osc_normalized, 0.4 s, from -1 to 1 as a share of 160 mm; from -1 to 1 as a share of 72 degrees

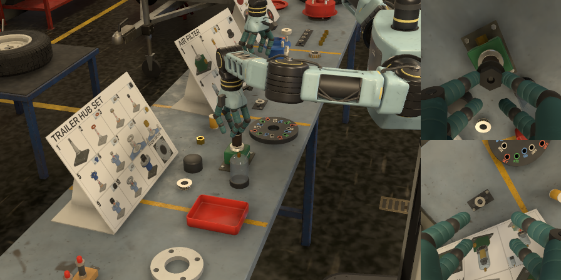R 453 -378 219, 0 0 -100, 69 72 0, 46, tips 19 -31 131, 19 31 131, -19 31 131, -19 -31 131. L 501 -2 124, 0 0 -100, -79 62 0, 21, tips 19 18 131, 19 -19 132, -19 -18 131, -19 18 131. Base. Camera 340 1418 904, 14 -86 -50, -99 -14 -4

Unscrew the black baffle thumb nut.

[0.000, 0.000, 0.000, 0.000, 0.000, 0.000, 0.17, 0.000, 0.000, 0.000, 0.000, 0.000, 0.000, 0.000, 0.000, 0.000, 0.000, 0.000, 0.000, 0.000, 0.000, 0.000, 0.000, 0.000, 0.000, 0.95, 0.000, -0.132, -0.070, 0.000, 0.208, -0.128, 0.000, 0.195, -0.105, 0.000, -0.194, -0.105, 0.000, 0.000, 0.000]
